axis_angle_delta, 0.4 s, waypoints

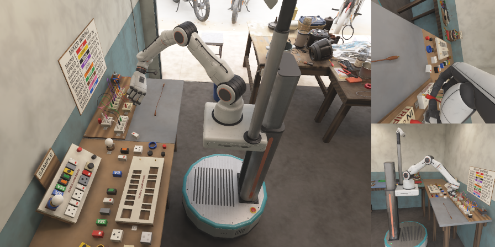R 646 -162 106, 55 27 -79, -41 91 2, 0, tips 24 53 154, 28 78 156, 9 64 89, -15 61 80, -31 59 72. Base. Camera 199 1020 1132, 6 -70 -71, -100 -9 0

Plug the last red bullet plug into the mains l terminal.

position: 3.9 5.7 0.0; rotation: 0.30 -0.63 0.72 21.2; gripper: 0.0; thumb: 0.2 1.4 -0.7; index: 0.1 -1.4 -0.8; middle: 0.0 0.0 0.0; ring: 0.0 0.0 0.0; little: 0.1 0.0 0.1
base: 0.0 0.0 0.0
